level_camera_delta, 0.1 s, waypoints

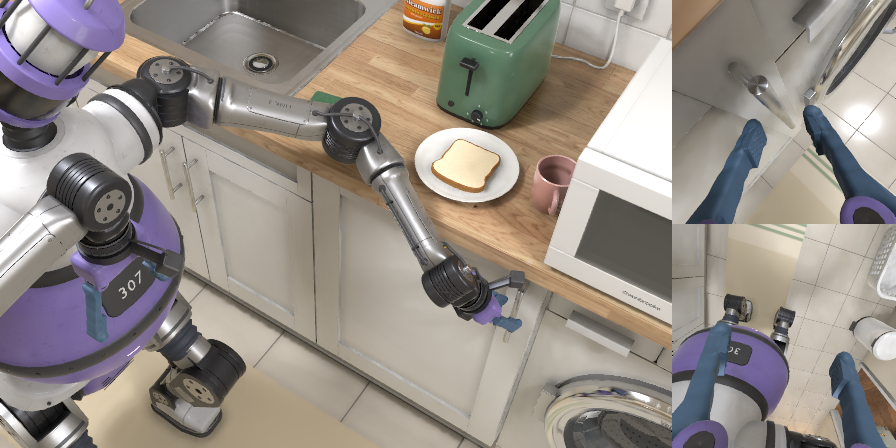R -268 842 590, 1 100 0, -56 1 -83, 100. L 321 1214 825, 61 76 22, 33 0 -94, 40. Camera 1985, 0 76 65, 100 0 0

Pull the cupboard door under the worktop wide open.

R490500490500500501500 L528515507499501499500
